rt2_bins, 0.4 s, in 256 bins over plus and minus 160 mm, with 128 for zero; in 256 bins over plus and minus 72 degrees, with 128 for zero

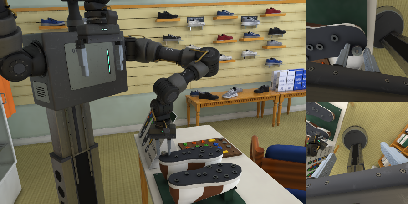R 366 -125 1355, 0 0 -100, 0 -100 0, 110. L 334 168 952, 0 0 -100, -81 -58 0, 34. Base. Camera 908 -529 1442, -64 72 -28, 76 65 -5

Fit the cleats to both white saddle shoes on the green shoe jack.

0 128 128 128 128 128 128 0 128 128 128 128 128 128 254 128 128 128
